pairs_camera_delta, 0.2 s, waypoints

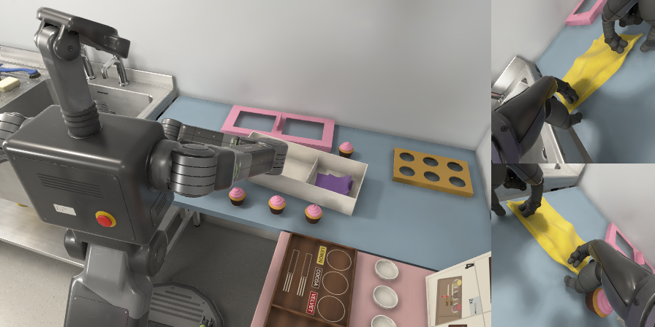R -229 -16 1282, -1 75 66, 11 -66 75, 26, tips 15 26 124, 24 67 125, 6 67 125, -10 40 66, -21 39 59. L -394 -60 1329, -1 75 66, -59 53 -61, 26, tips 15 -26 125, 24 -67 126, 6 -67 125, -9 -40 66, -21 -39 60. Base. Camera 857, 1 -75 -66

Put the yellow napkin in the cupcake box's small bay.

R: position x=-5 y=-4 z=-21 rotation rx=-0.1 ry=+0.0 rz=+0.0 thumb thumb_x=+0 thumb_y=+0 thumb_z=+0 index index_x=+0 index_y=+0 index_z=+0 middle middle_x=+0 middle_y=+1 middle_z=+0 ring ring_x=+0 ring_y=+0 ring_z=+0 little little_x=+1 little_y=+0 little_z=+0 | L: position x=-5 y=-5 z=-20 rotation rx=-0.1 ry=+0.0 rz=+0.0 thumb thumb_x=+0 thumb_y=+0 thumb_z=+0 index index_x=+0 index_y=+0 index_z=+0 middle middle_x=-1 middle_y=-1 middle_z=+0 ring ring_x=+0 ring_y=+0 ring_z=-1 little little_x=+0 little_y=+0 little_z=+0 | base forward=+0 left=+0 turn_left=+0.0
